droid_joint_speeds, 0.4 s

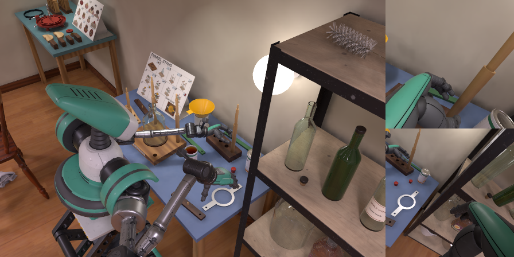R joints 83 129 -39 140 -66 71 -159, 297 -360 1123, 0 0 -100, 100 -1 0, 96, tips 15 -12 123, 21 106 124, 4 106 125, -13 107 122, -28 104 102. L joints 51 14 -45 64 13 -25 97, 731 12 849, 43 -77 -47, -87 -49 -1, 38, tips 15 -20 124, 23 -73 126, 6 -73 126, -10 -40 66, -21 -39 60. Torso joints 229. Base. Camera -221 -877 2045, 47 59 -66, 79 -62 1

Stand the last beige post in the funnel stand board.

[0.00, 0.00, 0.00, 0.00, 0.00, 0.00, 0.00, 0.00, 0.000, 0.000, 0.000, 0.000, 0.000, 0.000, 0.000, 0.000, 0.000, 0.000, 0.000, 0.000, 0.000, 0.000, 0.000, 0.07, -0.18, 0.01, -0.29, -0.07, 0.11, -0.01, 0.97, -0.002, -0.034, -0.002, 0.000, 0.030, -0.002, 0.000, 0.037, -0.002, 0.000, 0.000, 0.000, 0.000, 0.000, 0.000, 0.000, 0.000, 0.000, 0.000]
